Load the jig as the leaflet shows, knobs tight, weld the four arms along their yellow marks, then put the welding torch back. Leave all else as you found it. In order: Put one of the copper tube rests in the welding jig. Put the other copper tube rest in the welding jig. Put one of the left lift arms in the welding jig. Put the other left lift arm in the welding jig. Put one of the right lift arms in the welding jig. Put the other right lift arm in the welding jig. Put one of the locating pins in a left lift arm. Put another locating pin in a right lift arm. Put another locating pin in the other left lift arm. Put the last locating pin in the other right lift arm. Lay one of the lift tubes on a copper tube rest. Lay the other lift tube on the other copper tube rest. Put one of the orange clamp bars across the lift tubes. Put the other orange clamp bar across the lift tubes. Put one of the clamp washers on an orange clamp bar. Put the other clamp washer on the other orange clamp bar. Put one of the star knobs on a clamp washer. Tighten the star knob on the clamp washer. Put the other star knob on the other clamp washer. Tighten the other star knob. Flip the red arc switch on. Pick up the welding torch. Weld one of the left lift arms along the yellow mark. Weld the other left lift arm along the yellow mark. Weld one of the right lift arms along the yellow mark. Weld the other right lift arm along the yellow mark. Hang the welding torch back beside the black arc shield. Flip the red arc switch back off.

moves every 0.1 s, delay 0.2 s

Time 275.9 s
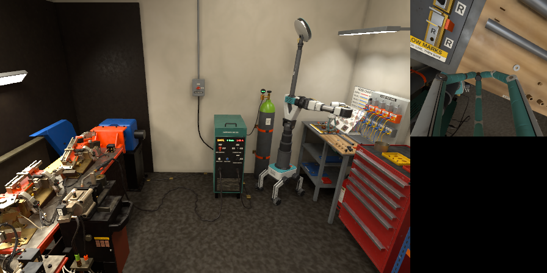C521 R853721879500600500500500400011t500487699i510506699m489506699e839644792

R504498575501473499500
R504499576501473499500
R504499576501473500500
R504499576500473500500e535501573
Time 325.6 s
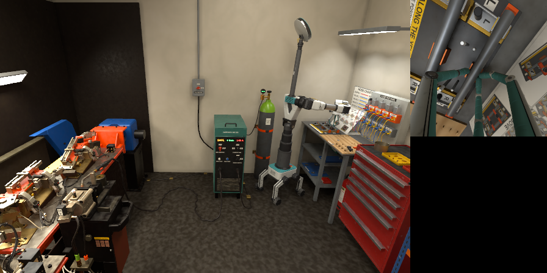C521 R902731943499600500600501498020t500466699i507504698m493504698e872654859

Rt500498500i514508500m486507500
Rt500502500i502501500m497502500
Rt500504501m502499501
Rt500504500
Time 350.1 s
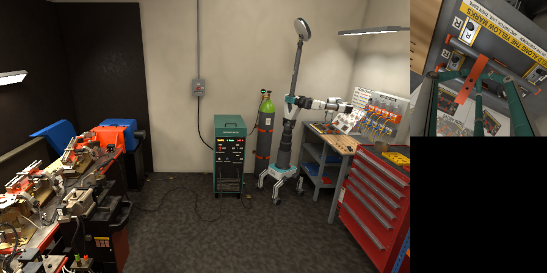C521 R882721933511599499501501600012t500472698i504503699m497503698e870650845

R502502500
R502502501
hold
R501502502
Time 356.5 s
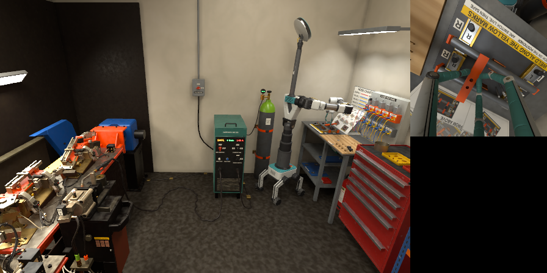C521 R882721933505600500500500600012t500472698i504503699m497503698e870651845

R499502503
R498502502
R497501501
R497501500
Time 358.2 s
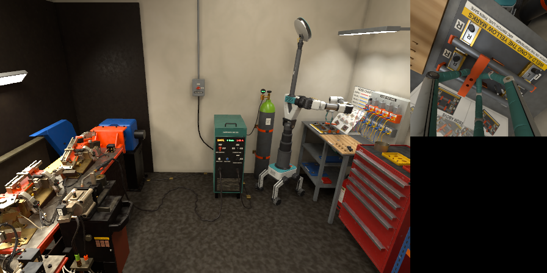C521 R882718933505600500500500600012t500472698i504503699m497503698e870649845

R497499501500500495500
R495500501501500490500e496527497
R493501501501501486500e491557500
R493501500501502485500e488570503
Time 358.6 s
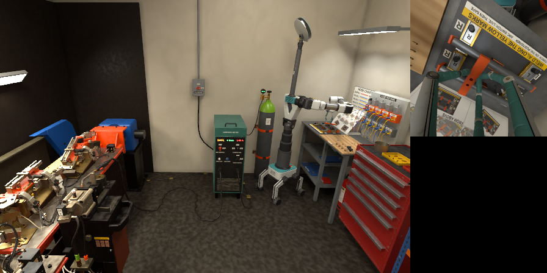C521 R882718933507600500499500600012t500472698i504503699m497503698e870650845

R496500499501503489500e489554503
R498499499500502493500e493530501
hold
hold
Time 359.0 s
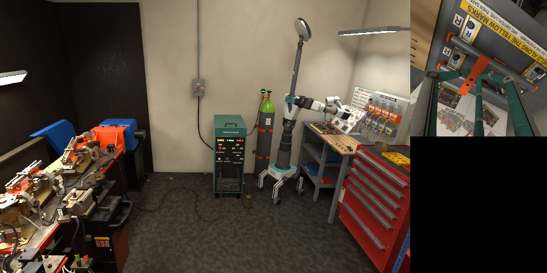C521 R882719933521598501501498600012t500472698i504503699m497503698e867669846

hold
hold
R498499500500500500500
R499501500500500501500
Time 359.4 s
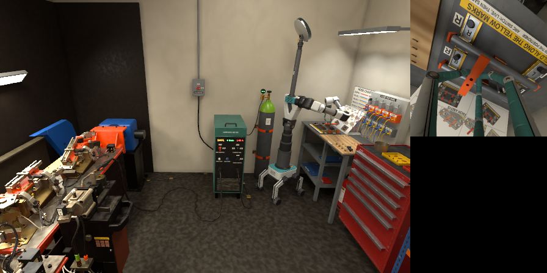C521 R882719933522597501501499600012t500472698i504503699m497503698e867670846

R499504500
R499506500
R498505501
hold
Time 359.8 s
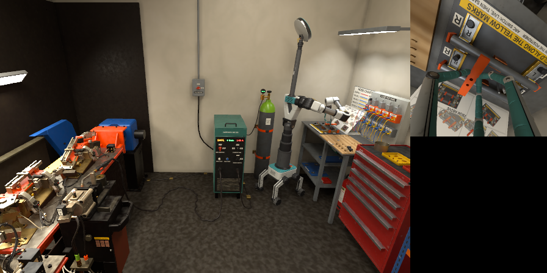C521 R882720933521598501501499600012t500472698i504503699m497503698e866670846

hold
R498499500501500500500
R498498500
hold
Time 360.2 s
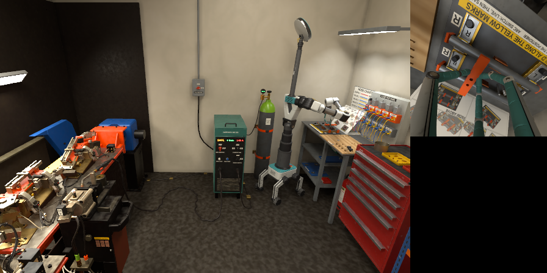C521 R882721933521598501501498600012t500472698i504503699m497503698e866671846

hold
R499505501
R499512501
R499512500
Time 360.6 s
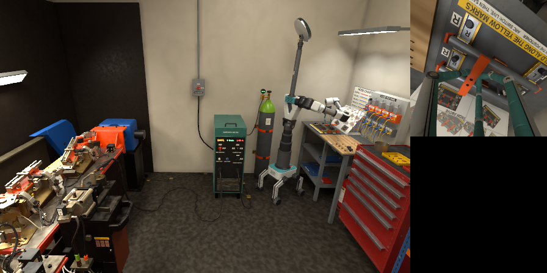C521 R882722933521598502501497600012t500472698i504503699m497503698e866671845

hold
R498501500
hold
hold
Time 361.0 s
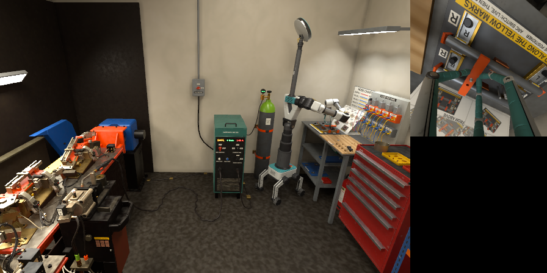C521 R882725933521598502501498600012t500472698i504503699m497503698e865672844

hold
R499502501
R499505501
hold
R498502500
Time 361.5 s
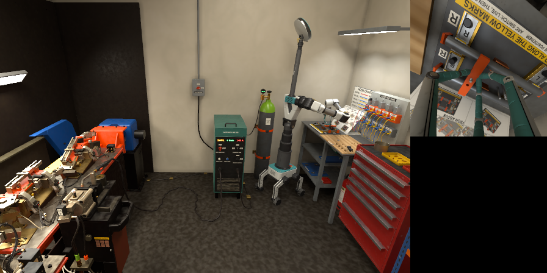C521 R882726933521598502501498600012t500472698i504503699m497503698e865673844

hold
hold
R499501500t500494500i500499498m497501500
Rt500490500i507504500m491504501
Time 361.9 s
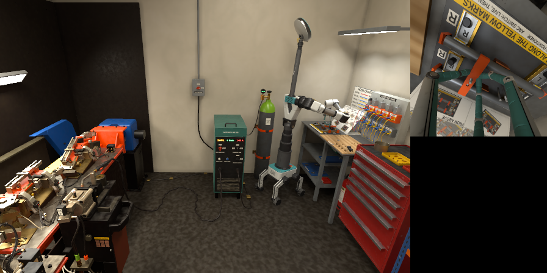C521 R882727933521598502501497600012t500472698i504503699m497503698e865673844

Rt500489500i508504500m491505501
Rt500495500i509504501
Rt500502501i504502501
R498498501m499500500
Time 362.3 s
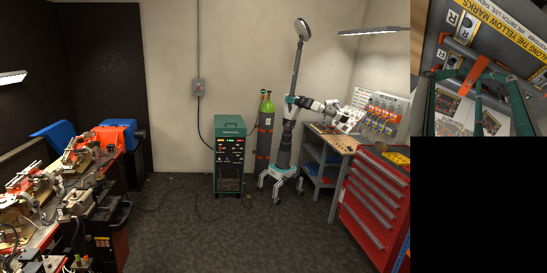C521 R882727933521598502501498600030t500461698i511506699m488507699e865673844

hold
Rt500501501
hold
hold
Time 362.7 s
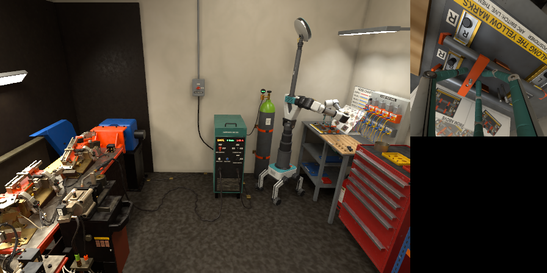C521 R881727933521598502501498600031t500465700i513508700m487508699e865673844

hold
R499477495t500508500i511506500m489506500
R500459486500501500500t500502500i516509500m484509500
R501455468t500499500m486508500
R501469449499502500500t500496500
R501484435
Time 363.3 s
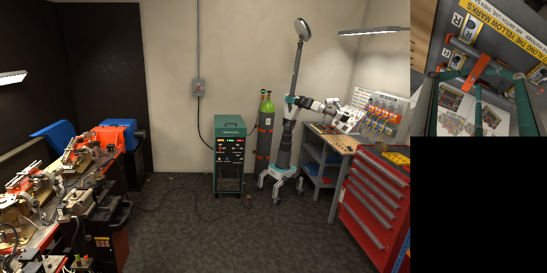C521 R882718929521598502502497600051t500467700i528516700m472516699e865669842

R501493427499502501500
R502497425
R502498425499502501500
R502499425499502500500
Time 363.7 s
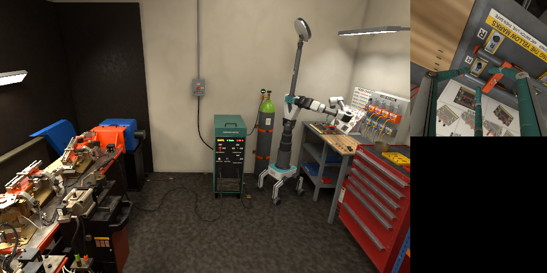C521 R883715907521598501504498600055t500466700i529517700m470517699e859665821

R502499425499502500500
R502498425499502500500
R501498425
R501498425499502500500
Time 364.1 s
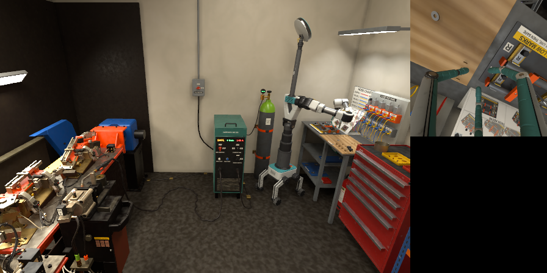C521 R884715883521598500506498600055t500466700i529517700m470517699e845656799

R502498425500502500500
R502498425500502500500
R503498425500502500500e439448468
R502498425499502500500
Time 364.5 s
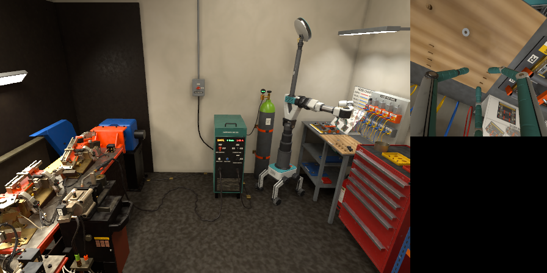C521 R885715859520598500508499600055t500466700i529517700m470517699e826640782

R502498425499502500500
R502498424499502500500
R502498424500502500500
R502498424500502500500
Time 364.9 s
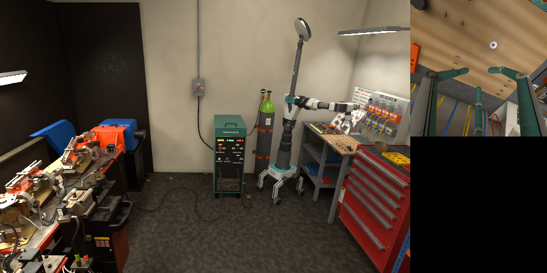C521 R886715835520598499510499600055t500466700i529517700m470517699e808626775

R502499424500502500500e464482495
R502499424499502500500e470489496
R502499424499502500500e474494496
R502501426499502500500e480497497
